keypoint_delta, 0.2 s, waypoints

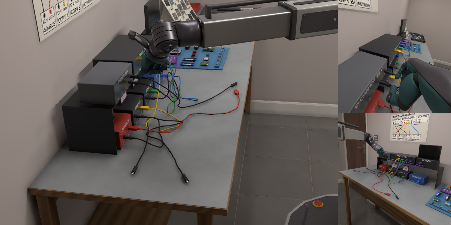R -116 559 1351, -49 87 8, 22 4 97, 5, tips 17 30 104, 18 65 105, 6 36 86, -9 31 79, -18 32 70. Base. Camera 777, -2 46 89, 100 4 0

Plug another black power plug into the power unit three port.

R493506503501501494503501503t500500501i500500500m500500500r500500499l500500500 B500500500
